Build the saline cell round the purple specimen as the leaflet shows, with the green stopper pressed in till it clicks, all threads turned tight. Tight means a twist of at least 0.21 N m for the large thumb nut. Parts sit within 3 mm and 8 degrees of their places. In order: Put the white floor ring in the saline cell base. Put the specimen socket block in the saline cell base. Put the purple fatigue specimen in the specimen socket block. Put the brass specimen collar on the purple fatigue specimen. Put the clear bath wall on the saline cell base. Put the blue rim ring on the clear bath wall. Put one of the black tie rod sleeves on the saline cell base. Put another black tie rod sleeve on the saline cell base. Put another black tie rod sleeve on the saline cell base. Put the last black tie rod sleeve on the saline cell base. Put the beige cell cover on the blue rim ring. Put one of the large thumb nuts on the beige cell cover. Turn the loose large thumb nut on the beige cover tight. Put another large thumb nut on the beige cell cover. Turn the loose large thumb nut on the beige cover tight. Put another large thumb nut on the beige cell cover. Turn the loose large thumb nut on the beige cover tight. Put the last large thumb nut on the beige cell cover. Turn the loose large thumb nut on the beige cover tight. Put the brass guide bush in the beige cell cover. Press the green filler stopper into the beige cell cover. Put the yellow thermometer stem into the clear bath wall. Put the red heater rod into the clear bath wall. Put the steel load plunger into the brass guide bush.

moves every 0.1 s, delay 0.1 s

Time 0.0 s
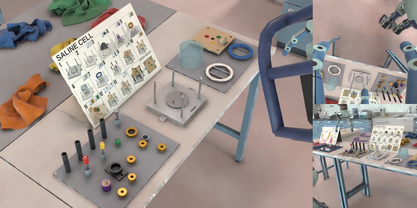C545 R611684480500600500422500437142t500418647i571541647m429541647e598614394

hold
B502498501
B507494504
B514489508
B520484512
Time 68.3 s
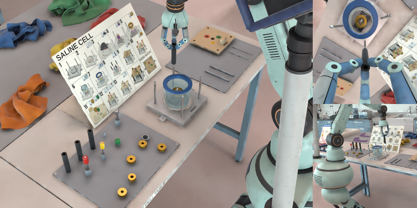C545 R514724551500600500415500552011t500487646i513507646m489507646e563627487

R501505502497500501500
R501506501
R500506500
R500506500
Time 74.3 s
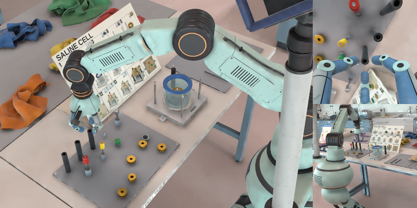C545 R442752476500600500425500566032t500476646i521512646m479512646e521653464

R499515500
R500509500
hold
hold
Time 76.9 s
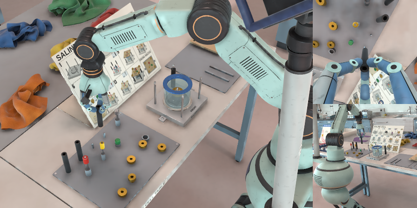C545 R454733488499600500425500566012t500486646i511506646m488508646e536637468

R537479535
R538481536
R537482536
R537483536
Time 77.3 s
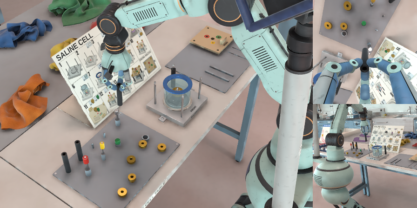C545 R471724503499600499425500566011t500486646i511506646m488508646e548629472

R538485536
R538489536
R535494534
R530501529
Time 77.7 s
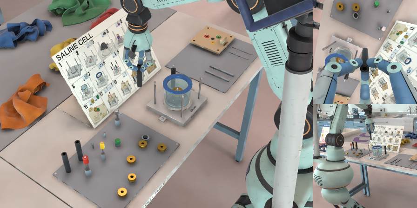C545 R487718518499600499425500566011t500486646i511506646m488508646e558624475

R523509522
R513514513
R505515506
R501510501
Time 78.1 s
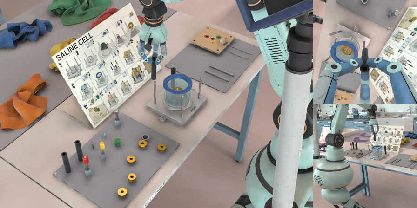C545 R496722527500600499425500566011t500486646i511506646m488508646e559625477

Ri485494492
hold
R500500500
hold
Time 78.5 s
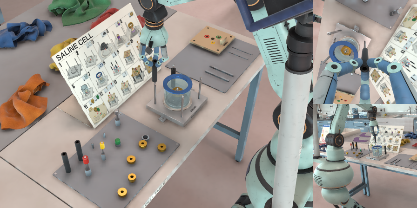C545 R496724527500600500425500566011t500486646i511507646m487508646e559625477

R500502500501500499500
R499504499502500498500
R499505499
R500505500
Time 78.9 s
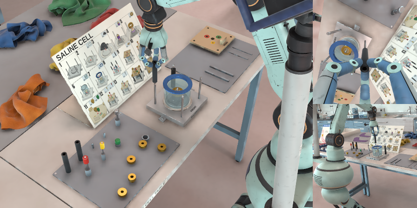C545 R496725527502600501425500566011t500486646i511507646m487508646e558625477

R500505500
R500504500
Ri485494492m517489489
hold
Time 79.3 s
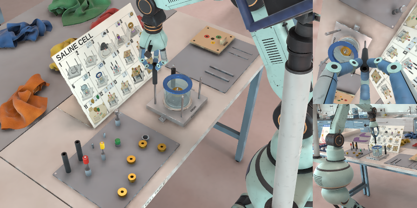C545 R496727527502600501425500566011t500486646i511507646m487508646e557626478

R500500500
hold
R500502500
R500508500
R500517500
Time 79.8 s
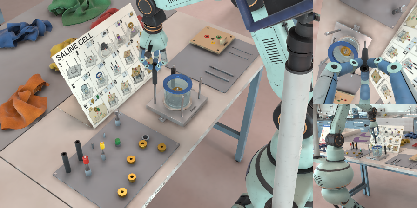C545 R496728527502600501425500566011t500486646i511507646m487507646e557626478

R500525500
R500530499
R500532499
R500532500
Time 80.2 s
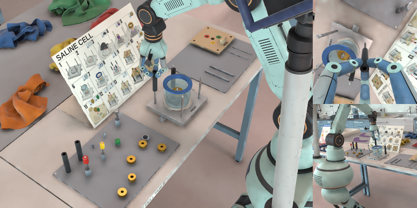C545 R496739526502600501425500566011t500486646i511507646m487507646e553630481

R500528500
R499524500
R500518500
R500511500
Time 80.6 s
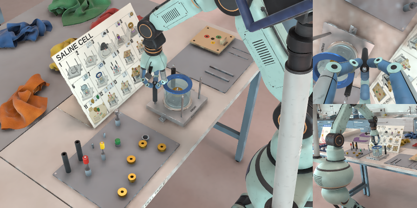C545 R496751526502600501425501566011t500486646i511507646m487507646e549633484

hold
hold
R500500500
hold
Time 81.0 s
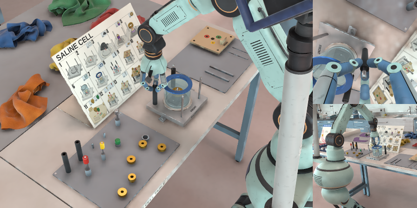C545 R496753526502600502425500566012t500486646i511507646m487507646e548634484

Rt499508496i489496494m513492492
Rt500503499i496499499m505497498
R500499500t500499500i501501500m499500500
R500498500t500497500i503502500m497501500
R500497500t500495500i504502500m496502500
R500490500t500491500i508505500m493504500
R500482500i507504500
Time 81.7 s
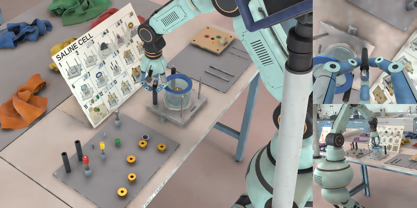C545 R496752526502600502425500566019t500482646i514509646m484509647e549633484

R500474499t500496500m496502500
R499470498t500499500
R492473492
R484478485
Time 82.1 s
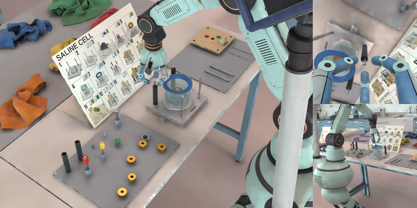C545 R495740526501600502425500566032t500476646i520512646m479512647e553629480

R476485476500499500500i500500501
R470490469
R466495465500498500500
R464499464
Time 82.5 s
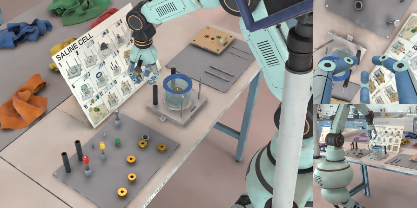C545 R484734514502600502424500565032t500476647i521512647m479512647e549629475

R464502463499499501500
R464503463499498501500
R464504464499498501500
R464505464499498501500
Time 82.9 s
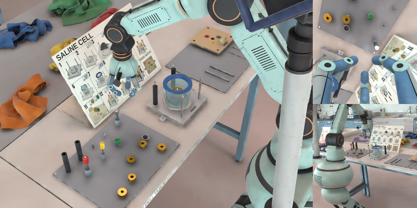C545 R468735498501600502422500563032t500476646i520512647m479512647e540634470

R464506464499498501500
R464507464
R464508464499498501500
R465509464
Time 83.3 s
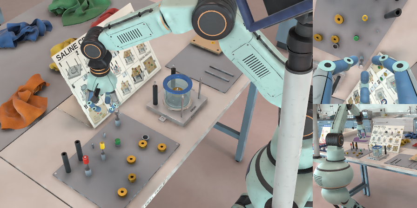C545 R452738483501600501421500561032t500476646i520512647m479512647e529643465

R466510465
R468511468500499501500
R474513474
R480515479499499501500
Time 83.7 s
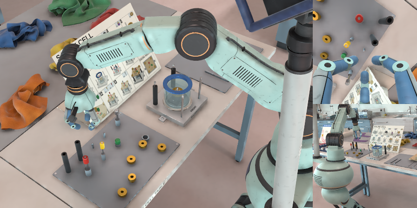C545 R438742468501600501420500560032t500476646i520512647m479512647e519654459

R489516489
R496515496
R499509499
hold
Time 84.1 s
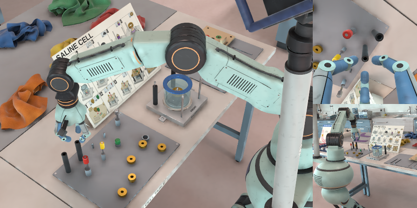C545 R433749464500600500420500559032t500476646i520512647m479512647e516659458

hold
hold
R500508501
R500516500
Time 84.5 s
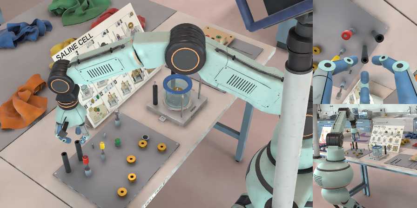C545 R433751464500600500420500559032t500476646i520512647m479512647e516659458

R500518500
R500514500
R500508500
hold
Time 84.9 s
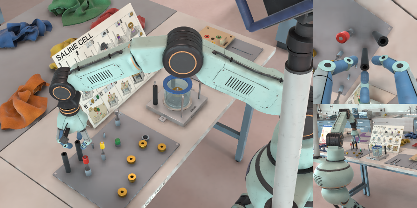C545 R433756464500600500420500559032t500476646i520512647m479512647e515662458

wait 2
Rt500505500i495497500m505498500
hold
Rt500505500i495497500m505498500
Rt500505500i495496500m505497500
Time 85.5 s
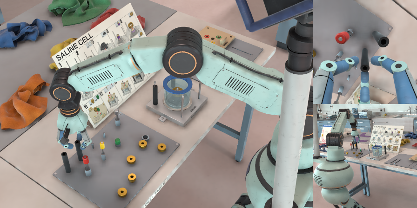C545 R434756464500600500420500559024t500480647i517510647m483510647e515662458

Rt500505500i495497500m505497500
Rt500505500i495497500m505497500
Rt500505500i494497499m505497499
Rt500503498i495497497m505497497
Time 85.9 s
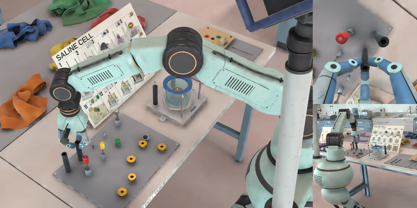C545 R434756464500600500420500559015t500485647i513508648m486508648e515662458

Rt500507496i489493493m511494493
Rt500512493i483490489m517490489
R500495500i483491489
R500485500i483492490
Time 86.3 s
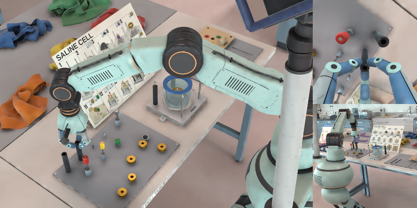C545 R434756464500600500420500559012t500486646i512506647m488507646e515661458

R502475501
R504467503
R513464509500499500500
R524465516500497500500
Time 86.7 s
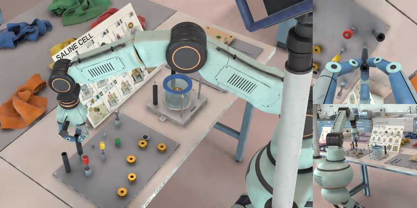C545 R435745465500600500419500559012t500486646i512506646m488507646e520654459

R534468523500496499500
R539474527500495499500
R542479529500494499500
R544482530501493499500
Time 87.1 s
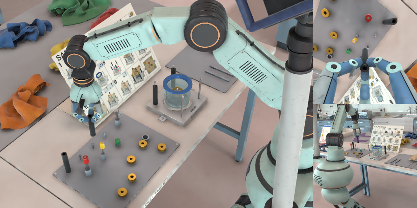C545 R450732475499600500416500554011t500486646i512506646m488507646e534638463

R545484530501492499500
R545486530500492499500
R545488531500491499500
R546489531500491499500
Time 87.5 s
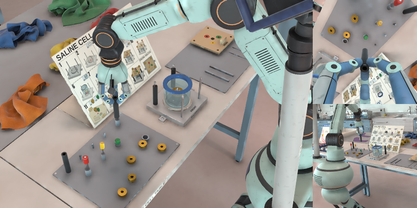C545 R469725488499600500410499543011t500486646i512506646m488507646e549627466

R546490531500491499500
R546491531500490499500
R546492531500490499500
R546492532501490499500t500512494i483494491
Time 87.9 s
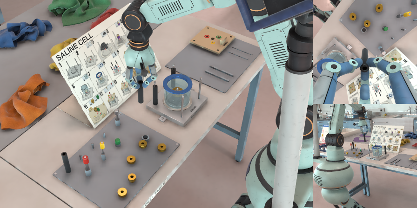C545 R490721501499600500405499530011t500486646i512506646m488507646e564620467

R545493531501491499500
R546494531500491499500
R547495532500491499500
R546496532501492499500
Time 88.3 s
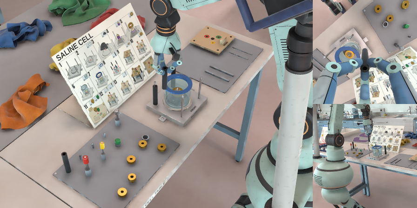C545 R510718514499600500401499516011t500486646i511507646m488507646e574616466

R545498531501493499500
R545500531500493499500
R540505528500494498500
R533509524501496498500
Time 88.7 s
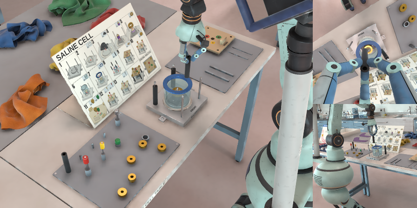C545 R529717527499600499400499506011t500486646i511507646m487507646e579615466

R523513517501498499500
R513516509
R505514504
hold
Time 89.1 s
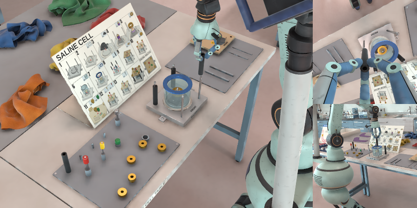C545 R538723533500600500400500503011t500486646i511507646m487507646e578616469

hold
hold
hold
R500501500
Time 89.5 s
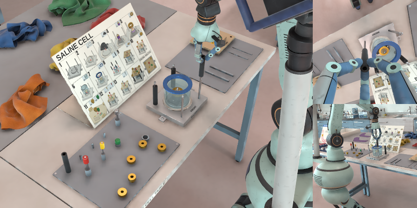C545 R538724533500600500400500503011t500486646i511507646m487507646e578616469

R500503500499499500500
R500504500
R500504501
R500505500
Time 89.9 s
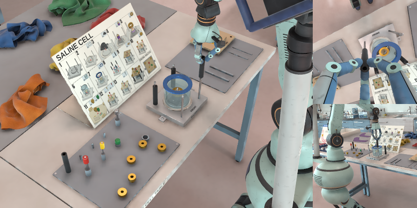C545 R538725533500600499400500502011t500486646i511507646m487507646e577616470

R500505500
R500503500
hold
hold
